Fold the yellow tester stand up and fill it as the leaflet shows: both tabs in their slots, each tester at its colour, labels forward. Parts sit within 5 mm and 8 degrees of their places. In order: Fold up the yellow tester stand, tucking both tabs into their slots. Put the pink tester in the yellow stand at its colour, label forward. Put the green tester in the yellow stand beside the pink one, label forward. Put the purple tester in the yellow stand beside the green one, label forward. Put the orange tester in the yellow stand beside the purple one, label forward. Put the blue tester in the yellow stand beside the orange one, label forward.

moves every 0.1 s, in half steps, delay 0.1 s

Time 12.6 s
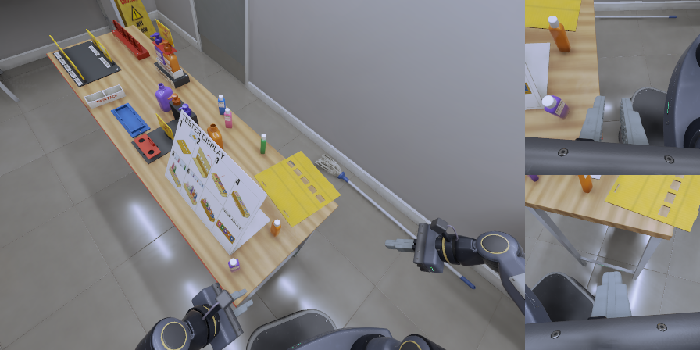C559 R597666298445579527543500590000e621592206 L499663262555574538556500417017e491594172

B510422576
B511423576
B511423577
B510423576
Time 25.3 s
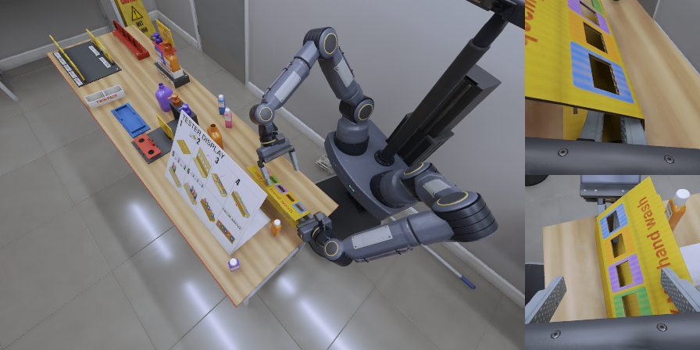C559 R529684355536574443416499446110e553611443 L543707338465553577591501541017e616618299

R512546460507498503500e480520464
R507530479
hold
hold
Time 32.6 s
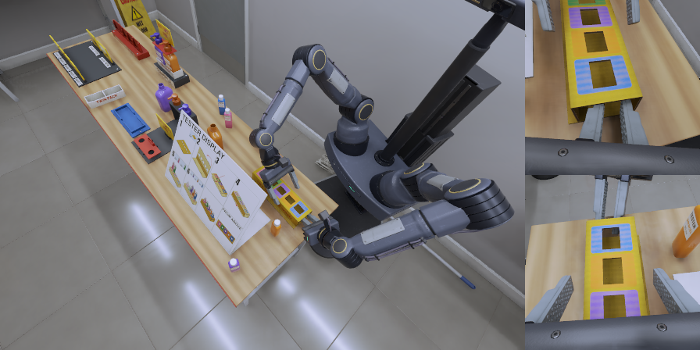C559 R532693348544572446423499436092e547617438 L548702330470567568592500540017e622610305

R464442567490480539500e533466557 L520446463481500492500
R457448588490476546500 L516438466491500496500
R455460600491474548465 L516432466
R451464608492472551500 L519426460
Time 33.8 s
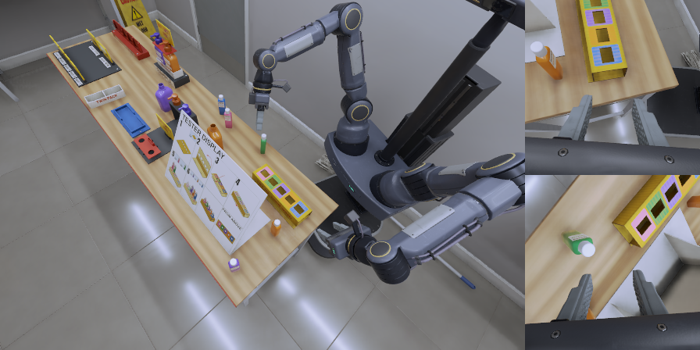C559 R503670411492587452508452413046e578600471 L557674310474578557592500540045e636600313

R450494622519466549500
R451500614520468545500
R451508609521468543500
R450520601523470540500
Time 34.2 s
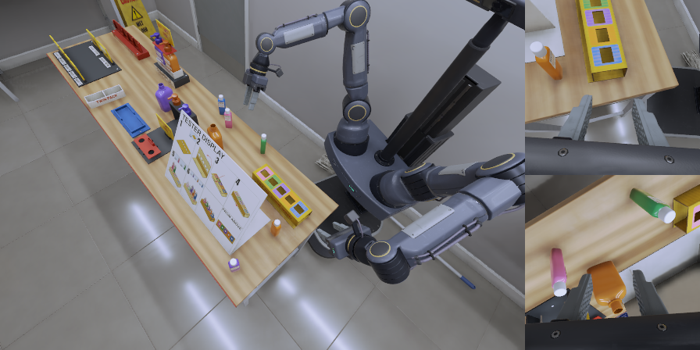C559 R492669436472586458543471414046e584599474 L557674310474578557592500540045e636601313

R455538572520476534500
R465546542518480529500
R482532518512488518500
hold
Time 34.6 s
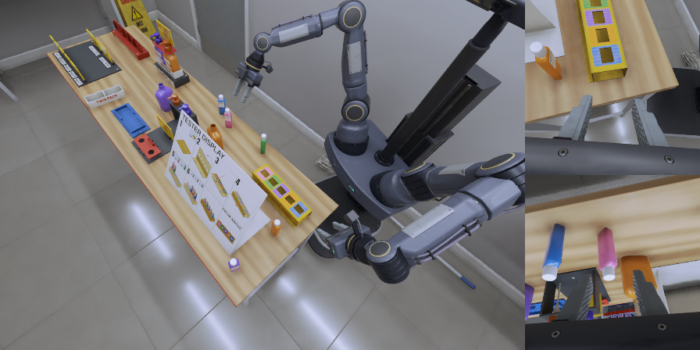C559 R482677452457583464563499423046e581601477 L557674310475578557592500540045e636601313

R502500501
R503500499
hold
hold
hold
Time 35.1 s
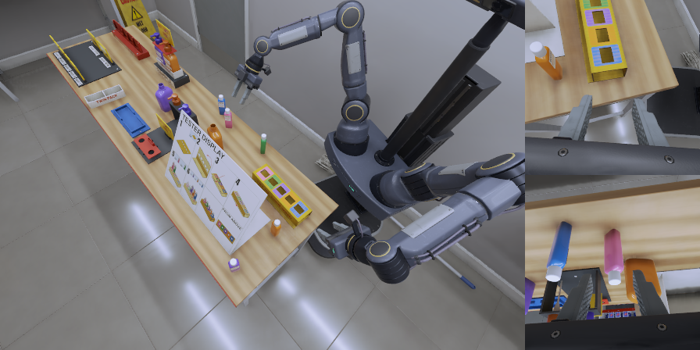C559 R482677453456583464564500423046e581601477 L557674310474578557592500540045e636601313

R503500499
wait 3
R485510485
R466522471500500500491e459522509
R455532462
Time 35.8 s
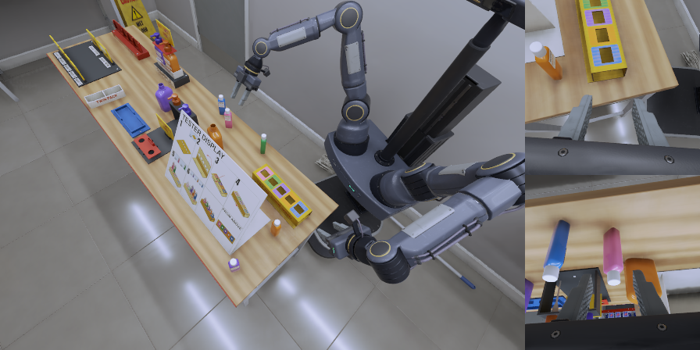C559 R478680449457583464564500423046e577603478 L557674310474578557592500540045e636601313

R456530465
R467522469
R480512481
R492504493
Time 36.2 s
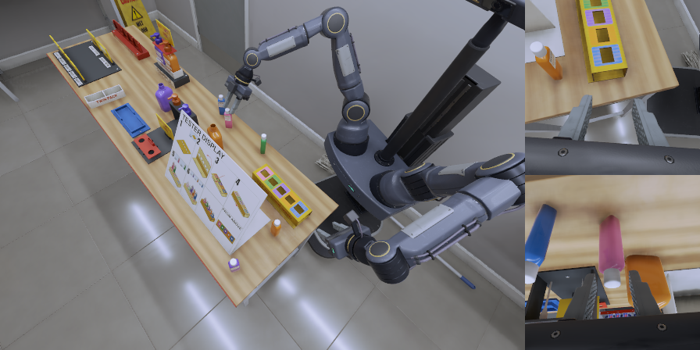C559 R471685443457583464564500423037e568607477 L557675310475578557592500540045e636600313

hold
R502500501
R502500501500500500477
hold
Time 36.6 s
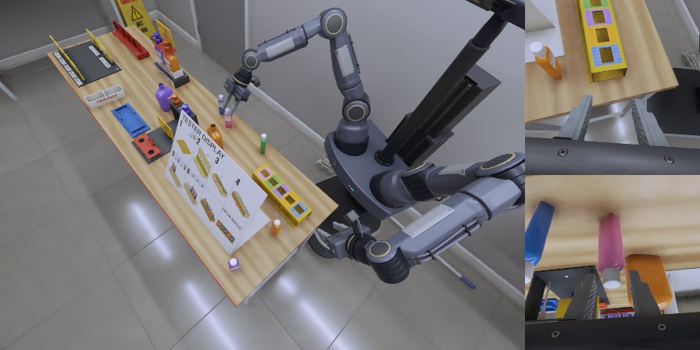C559 R470685443457583464564500423037e568608477 L557674310474578557592500540045e636600313

hold
hold
hold
hold
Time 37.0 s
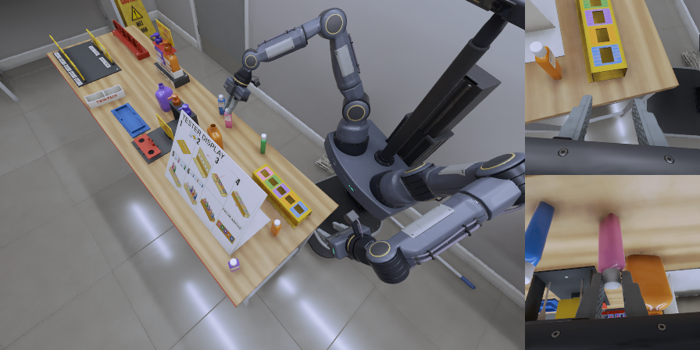C559 R470685443457583464564500423019e568608477 L557675310474578557592500540045e636600313

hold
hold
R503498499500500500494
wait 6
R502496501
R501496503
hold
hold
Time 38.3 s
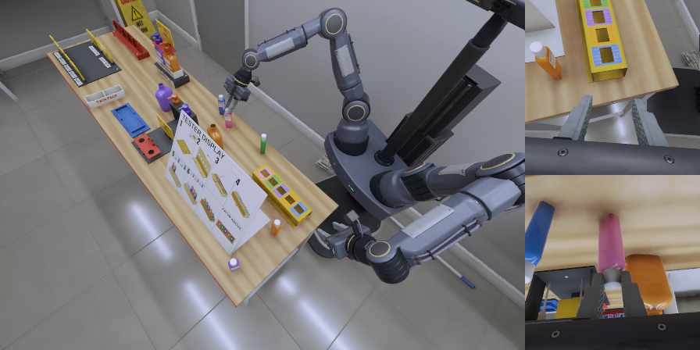C559 R470685443457583464564500423019e568608477 L557675310475578557592500540045e636600313

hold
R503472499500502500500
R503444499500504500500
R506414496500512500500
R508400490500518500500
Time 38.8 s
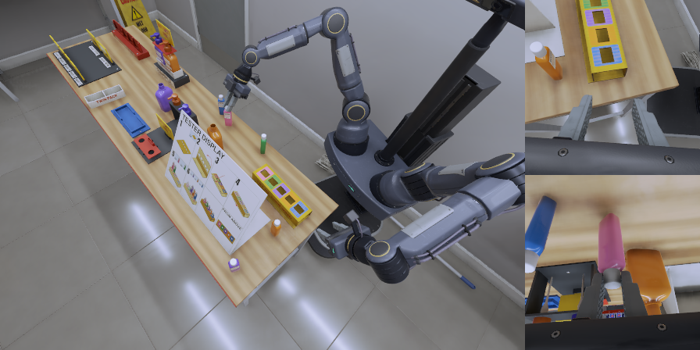C559 R470680443456583465563500422019e569606476 L557675310475578557592500540045e636600313

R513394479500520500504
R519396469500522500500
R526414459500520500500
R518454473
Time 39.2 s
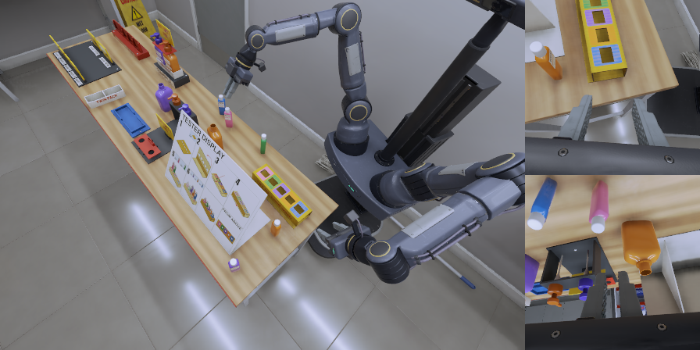C559 R473659439452583471551500414013e577600472 L557675310475578557592500540045e636600313

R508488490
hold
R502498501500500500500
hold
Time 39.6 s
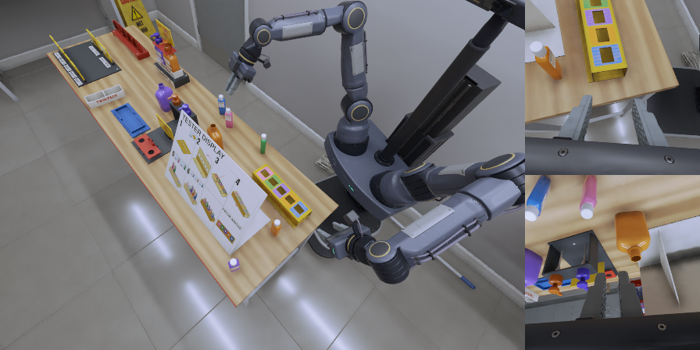C559 R475653436451583474547500412014e580599471 L557675310475578557592500540045e636601313

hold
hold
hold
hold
